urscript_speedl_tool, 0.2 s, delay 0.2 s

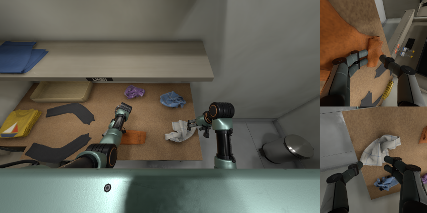R 201 646 259, -17 98 8, -98 -18 9, 49, tips 0 -34 146, 12 32 146, -12 32 146. L -336 773 235, -52 63 -57, -42 -78 -47, 27, tips 0 22 146, 12 -21 146, -12 -21 147. Base. Head 0 58. Camera 1618, 0 85 53, 100 0 0

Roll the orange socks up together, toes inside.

speedl(in_tool([0.000, 0.000, 0.000, 0.00, 0.00, 0.00]), a=5) # right
rq_move(157) # right
set_thumb([0.000, 0.000, 0.000]) # right
set_index([0.000, 0.000, 0.000]) # right
set_middle([0.000, 0.000, 0.000]) # right
speedl(in_tool([0.004, -0.005, -0.041, 0.28, -0.01, -0.01]), a=5) # left
rq_move(201) # left
set_thumb([0.000, 0.000, 0.000]) # left
set_index([0.000, 0.000, 0.000]) # left
set_middle([0.000, 0.000, 0.000]) # left
set_base([0.000, 0.000, 0.00])
set_head([0.00, 0.00])
